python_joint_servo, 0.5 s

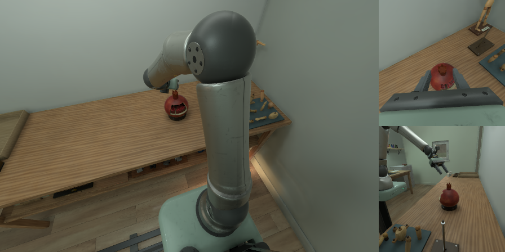R joints -1 18 14 113 105 -36 -77, 617 12 274, 62 -38 -68, -52 -85 1, 54. Torso joints 482. Camera 3 126 736, 57 -20 -79, -33 -94 0
arm.servo_j([-0.011, 0.318, 0.245, 1.973, 1.828, -0.635, -1.341])
arm.gripper.move(0.054)
torso.move(0.482)

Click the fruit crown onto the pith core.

arm.servo_j([-0.011, 0.304, 0.252, 1.972, 1.853, -0.645, -1.363])
